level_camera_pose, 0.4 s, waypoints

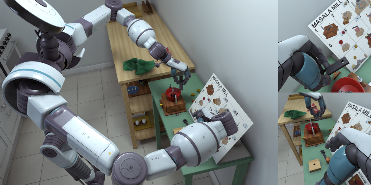R 177 918 827, -53 82 20, 36 0 93, 119, tips 21 -14 152, 30 130 154, 6 130 154. L 165 916 1197, 10 99 -2, -98 10 16, 16, tips 22 -40 153, 33 -77 154, 8 -76 154. Base. Camera 1111, -7 63 77, 99 11 0
R544730457447582520536500593119t500500500i500500500m500500500 L541729549510599498402510516016t500500500i500500500m500500500 B500500500

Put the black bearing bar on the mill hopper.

L528730547510599502402510483002t502477492i499512496m499512495
